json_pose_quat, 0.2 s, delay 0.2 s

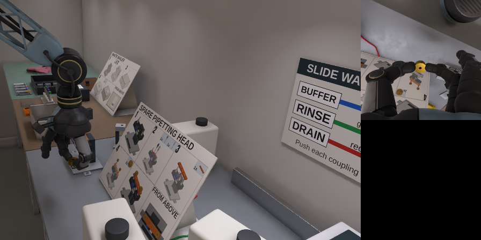R 664 -257 143, -1 4 -100, -47 88 4, 20, tips 0 -24 158, 30 94 176, 0 19 160, -30 97 176. Camera 636 -1048 592, 38 85 -37, 92 -37 8
{"arm": {"position": [0.664, -0.257, 0.143], "rotation": [0.001, -0.241, 0.970, 0.021], "gripper": 0.020, "thumb": [0.000, -0.024, 0.158], "index": [0.030, 0.094, 0.176], "middle": [0.000, 0.019, 0.160], "ring": [-0.030, 0.097, 0.176]}}

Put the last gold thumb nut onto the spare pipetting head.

{"arm": {"position": [0.687, -0.166, 0.188], "rotation": [-0.018, -0.530, 0.847, 0.019], "gripper": 0.006, "thumb": [0.000, -0.017, 0.155], "index": [0.030, 0.095, 0.176], "middle": [0.000, 0.008, 0.154]}}
